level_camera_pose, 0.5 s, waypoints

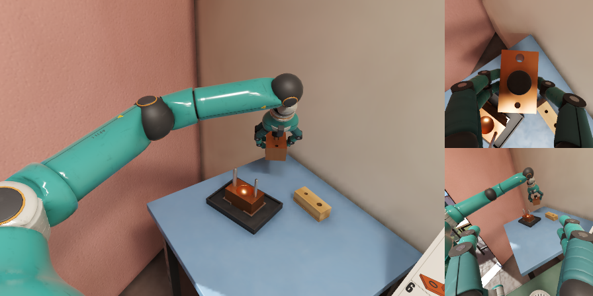R 157 383 180, -24 9 97, 94 26 21, 126, tips 0 -75 146, 12 74 147, -12 74 147. L 154 513 775, 5 89 46, 99 0 -10, 50, tips 0 33 145, 12 -34 146, -12 -34 146. Base. Camera 656, 0 57 82, 100 0 0
R539596295476509597594526521126t500500500i500500500m500500500 L539628444505589546599500490050t500500500i500500500m500500500 B500500500

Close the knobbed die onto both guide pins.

L525618426477589539587500550035t500475493i500521495m500521495
